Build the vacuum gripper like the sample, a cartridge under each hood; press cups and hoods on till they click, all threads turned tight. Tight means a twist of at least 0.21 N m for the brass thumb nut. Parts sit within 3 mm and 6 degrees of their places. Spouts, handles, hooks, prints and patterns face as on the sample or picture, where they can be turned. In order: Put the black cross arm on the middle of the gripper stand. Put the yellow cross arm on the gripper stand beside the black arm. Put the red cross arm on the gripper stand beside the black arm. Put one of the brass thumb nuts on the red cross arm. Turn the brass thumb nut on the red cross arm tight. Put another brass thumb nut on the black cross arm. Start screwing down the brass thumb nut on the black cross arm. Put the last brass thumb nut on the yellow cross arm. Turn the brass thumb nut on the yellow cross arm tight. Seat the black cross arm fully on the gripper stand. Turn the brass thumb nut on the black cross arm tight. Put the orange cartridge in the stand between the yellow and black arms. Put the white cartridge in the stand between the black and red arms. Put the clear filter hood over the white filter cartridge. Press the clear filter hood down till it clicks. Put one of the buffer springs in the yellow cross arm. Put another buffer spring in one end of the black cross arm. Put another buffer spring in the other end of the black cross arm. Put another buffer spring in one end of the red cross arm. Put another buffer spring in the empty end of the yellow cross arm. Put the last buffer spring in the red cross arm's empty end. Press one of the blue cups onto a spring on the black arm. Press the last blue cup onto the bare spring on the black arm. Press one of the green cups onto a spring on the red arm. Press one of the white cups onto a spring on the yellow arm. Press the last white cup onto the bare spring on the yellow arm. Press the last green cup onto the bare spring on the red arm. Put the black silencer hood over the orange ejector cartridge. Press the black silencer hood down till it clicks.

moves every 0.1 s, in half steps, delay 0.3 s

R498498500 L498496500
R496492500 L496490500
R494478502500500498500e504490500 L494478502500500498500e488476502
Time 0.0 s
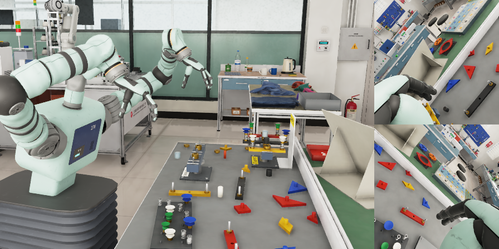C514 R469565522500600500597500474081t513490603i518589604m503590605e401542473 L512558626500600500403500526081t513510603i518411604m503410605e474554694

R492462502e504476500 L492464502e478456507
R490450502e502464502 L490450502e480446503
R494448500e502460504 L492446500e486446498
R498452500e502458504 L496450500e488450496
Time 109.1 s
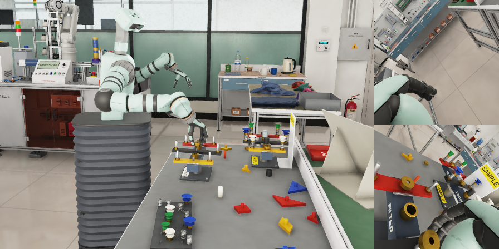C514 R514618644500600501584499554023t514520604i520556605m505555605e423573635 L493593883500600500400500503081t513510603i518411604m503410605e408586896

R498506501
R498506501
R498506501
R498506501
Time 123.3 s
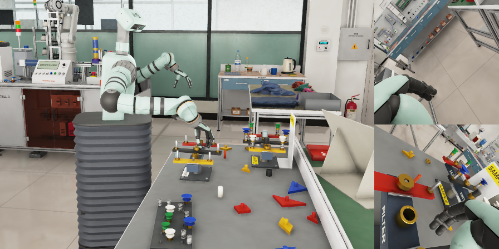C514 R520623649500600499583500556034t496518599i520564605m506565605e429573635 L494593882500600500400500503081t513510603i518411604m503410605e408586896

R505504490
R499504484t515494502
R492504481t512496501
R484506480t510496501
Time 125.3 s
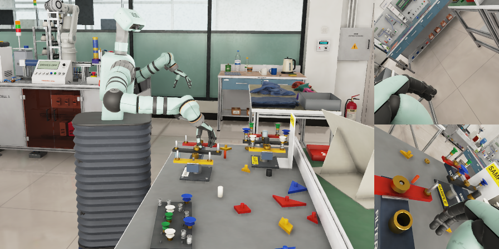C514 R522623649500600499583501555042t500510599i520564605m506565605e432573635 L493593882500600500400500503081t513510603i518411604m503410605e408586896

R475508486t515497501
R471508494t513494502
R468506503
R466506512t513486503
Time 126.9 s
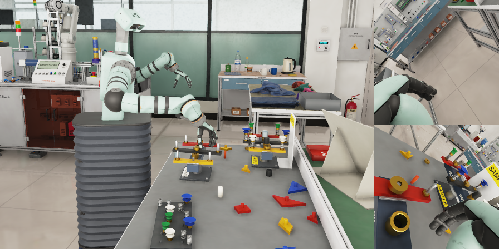C514 R524622649500600500583500556047t504505603i520564605m506565605e433572635 L494593882500600500400500503081t513510603i518411604m503410605e408586896

R484518482t508499499
R477524499t502499500
R474526512t500496501
R475526520t500494502
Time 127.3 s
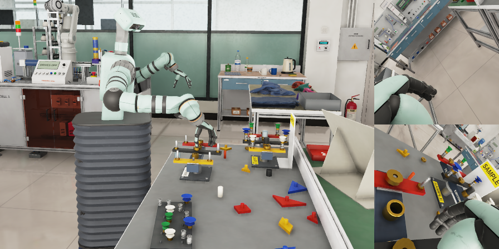C514 R522620642501600500584500554040t529512603i520564605m506565605e431573635 L493593883500600500400500503081t513510603i518411604m503410605e408586896

R480524516t503493502
R486524508t506493502
Rt509492502
hold
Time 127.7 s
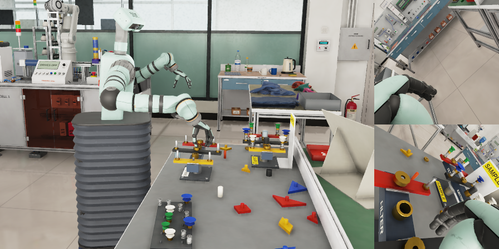C514 R518621645499600499584501554035t514517603i520564605m506565605e428571634 L493593883500600500400500503081t513510603i518411604m503410605e408586896

R492526500t511491502
R490530507t512491502
R488534516t513491502
R493534519506502498500
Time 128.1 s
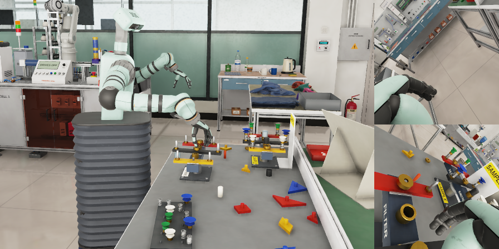C514 R518621646499600498584501554035t511517603i520564605m506565605e428571634 L493593883500600500400500503081t513510603i518411604m503410605e408586896

R501534518t520493502
R510534512t525496502
R514532506t529501501
R517522501t531507501
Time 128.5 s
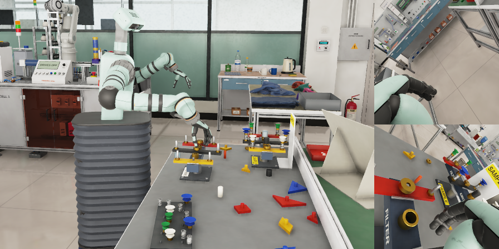C514 R518621649500600498584502554040t503512603i520564605m506565605e428571634 L493593883500600500400500503081t513510603i518411604m503410605e408586896

R518510499t531514500
R506500484t528520500
R490494467t522525499
R487504464t516525497
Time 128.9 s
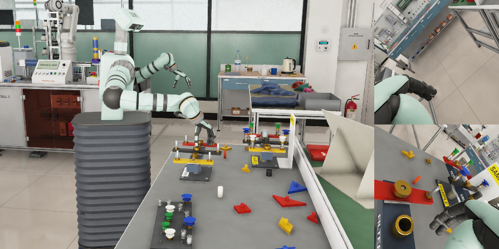C514 R522621650498600497584503555055t510497604i520564605m506565605e433571635 L493593883500600500400500503081t513510603i518411604m503410605e408586896

R495518468t500515498
R489524482t494509499
R479530498
R476530511t490502502
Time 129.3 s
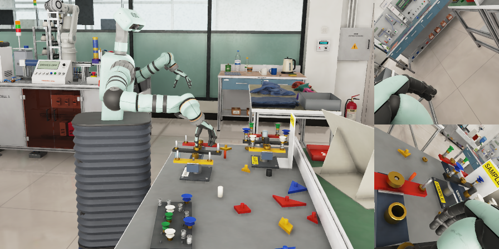C514 R522621643499600500584501554037t534515603i520564605m506565605e432572635 L493593883500600500400500503081t513510603i518411604m503410605e408586896

R479530521t489497503
R486530525t492493504
R493532525t492491504
R501532525t496489504
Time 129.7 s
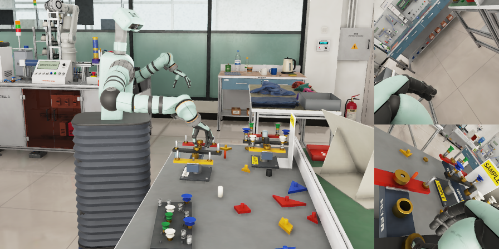C514 R518621644499600500584500554027t523525601i520564605m506565605e428572635 L492593883500600500400500503081t513510603i518411604m503410605e408586896

R509534518t500490503
R517536509t505492502
R521536502t509496502
R524526495t511501502
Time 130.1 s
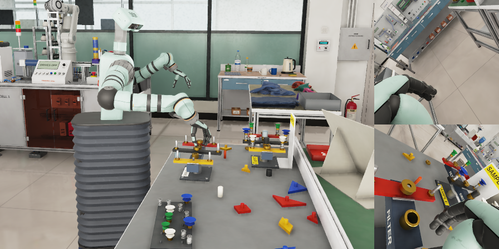C514 R517620649500600499584501554033t507519603i520564605m506565605e427571634 L492593883501600500400501503081t513510603i518411604m503410605e408586896

R522514491t511507501
R510504478t509512501
R495496462t505517500
R485500455t500517500
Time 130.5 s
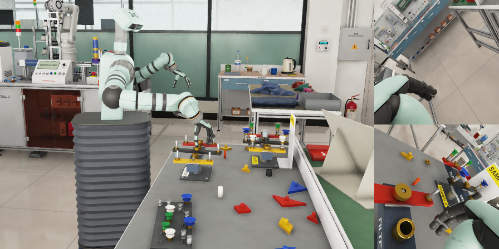C514 R522621651498600498584503554051t511501605i520564605m506565605e433571635 L493593883500600500400500503081t513510603i518411604m503410605e408586897

R480510460t496512499
R474518474t493505500
R468524489t489499501
R471528500t487491502
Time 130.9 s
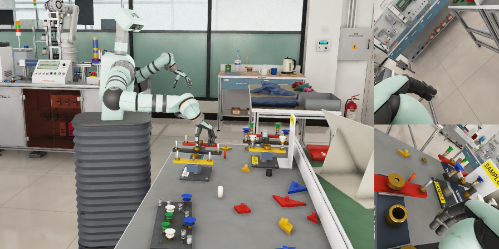C514 R521620644499600500585500553034t527518604i520564605m506565605e430572635 L493593883500600500400500503081t513510603i518411604m503410605e408586896

R475530507t486484503
R483528505t487478504
Rt491473505
R494524495t493467505
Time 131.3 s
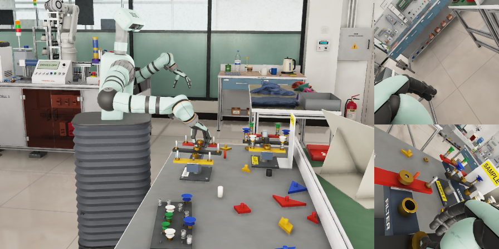C514 R515622644501600500585499553018t517534600i520564605m506565605e425573635 L493593883500600500400500503081t513510603i518411604m503410605e408586896

Rt495464504
Rt497461503
R493520490t498458502
R491512492t499457502
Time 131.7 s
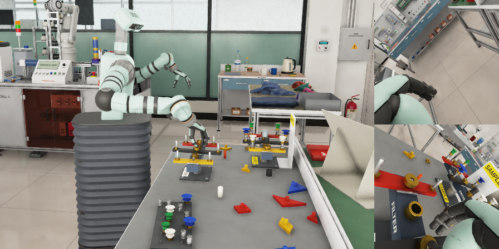C514 R514622645501600500584499554019t510533600i520564605m506565605e424573635 L493593884500600500400500503081t513510603i518411604m503410605e408586896

R488506489t500457501
R485500484t502457499
R483500484t502458499
Rt502463498
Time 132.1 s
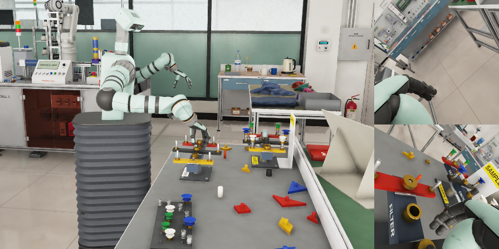C514 R516621646500600500584499554024t510528601i520564605m506565605e424572635 L494593884500600500400500503081t513510603i518411604m503410605e408586897

R497500497500500500500t501505501
Rt500521503
Rt500523502
Rt500515500
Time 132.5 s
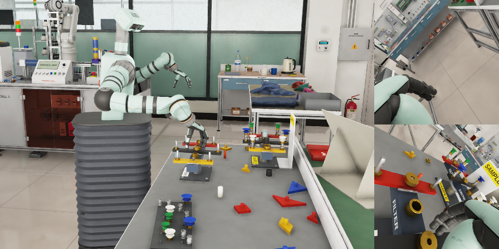C514 R513621643500600501585499553063t513489602i520564605m506565605e423572635 L493592882500600500400500503081t513510603i518411604m503410605e408586896

hold
Rt500503500
R498502501
R501508504
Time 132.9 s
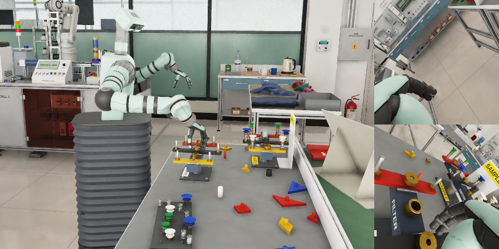C514 R514621644500600500584500554040t513512604i520564605m506565605e423572635 L494593883500600500400500503081t513510603i518411604m503410605e408586896

R504508505
R504508505498500501500
hold
hold
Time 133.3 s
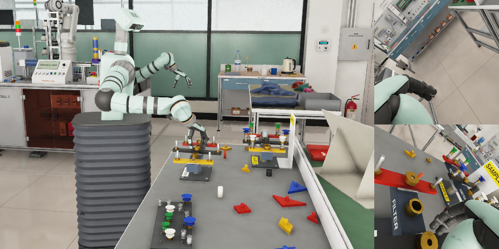C514 R514622644500600500584500554039t513513604i520564605m506565605e424572635 L493593883500600500400500503081t513510603i518411604m503410605e408586896

Ri500498500m499498500
Ri500495500m500496500
hold
Ri500495500m500496500
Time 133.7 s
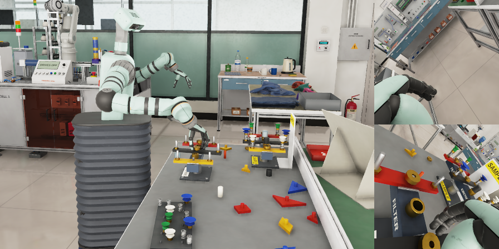C514 R515624645500600499584501554038t513514605i520564605m506565605e425573635 L493593883500600500400500503081t513510603i518411604m503410605e408586896

Ri500495500m500496500
Ri500495500m500496500
Ri500495500m500496500
Ri500495500m500496501
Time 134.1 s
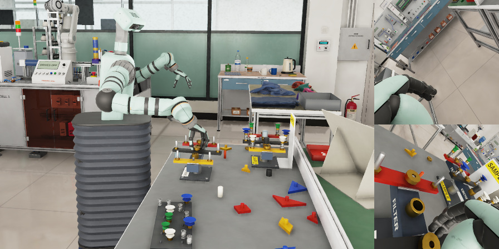C514 R515624645500600499584501554033t513514605i520558605m506560605e424573635 L493593883500600500400500503081t513510603i518411604m503410605e408586896

R500498500i500495500m500496501
Ri500495500m500501500
R498500499i500494500
Rt501512498i499495498m499495498
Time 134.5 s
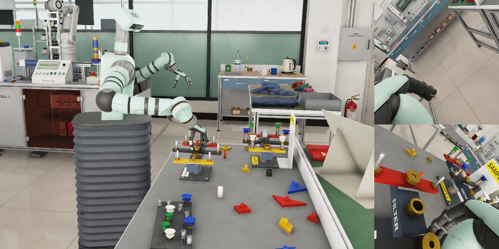C514 R515624645500600499584501554029t513513605i520552606m506556605e425573635 L493593883500600500400500503081t513510603i518411604m503410605e408586896

Rt502524494i498490495m499488496
Rt503535488i497484492m499483493
R498498501500502500500t503532489m500488495
R500496500500520500500t504532489i497482493m500488495
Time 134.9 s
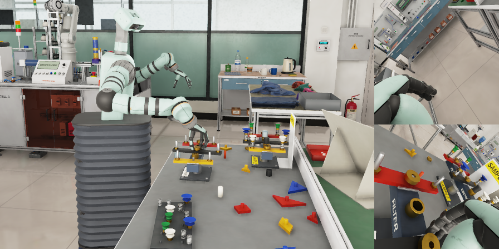C514 R515624645499600499584501554024t512515604i520551606m505552604e425573635 L493593883500600500400500503081t513510603i518411604m503410605e408586896

R500496500500540500500t504526493i497485495m500491497
R498496501499550498500t505523494i497487496m499492497
R498498501499552498500t508526493i496487495m498490496
R499498498500552500500t510525493
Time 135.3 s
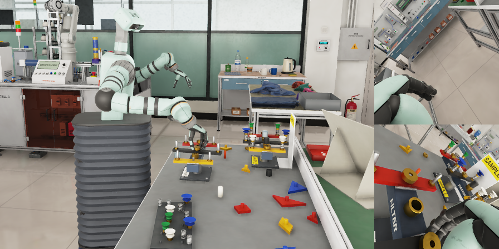C514 R515624645499600499590501544021t510517604i521550605m506551604e424572635 L493593883500600500400500503081t513510603i518411604m503410605e408586896

R499498498500554500500t513528492i496486494m499487495
R499498496500554500500t510530490i496485493m499485493
R500500492500550500500t507531489m499484492
R499500490500534500500t500528489i497485494m499479490
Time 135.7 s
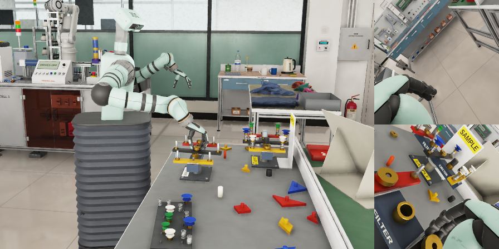C514 R515624646500600499600500502020t511518604i520548605m505553605e420566634 L493593883500600500400500503081t513510603i518411604m503410605e408586896

Rt496518492m500483493
Ri500488496
hold
R493496496500500500500
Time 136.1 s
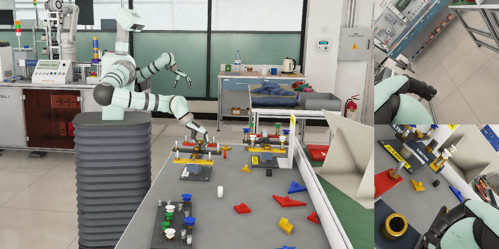C514 R517624646500600500597500478000t520540599i514541603m504548604e422567634 L494593883500600500400500502081t513510603i518411604m503410605e408586896

Ri502490495
Rt497515493i500487495m497485494
hold
Ri499485494m497484493
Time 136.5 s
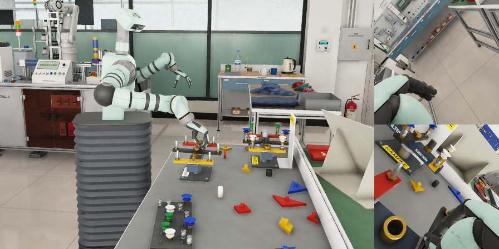C514 R517624646501600500597499477000t520539599i515540603m507546604e422567634 L494593883500600500400500503081t513510603i518411604m503410605e408586896

Rt494517491i495483492m498482490
Rt493518490i494485492m498481490
R496496499500500500500i494487493m498481490
R496496499t493518489
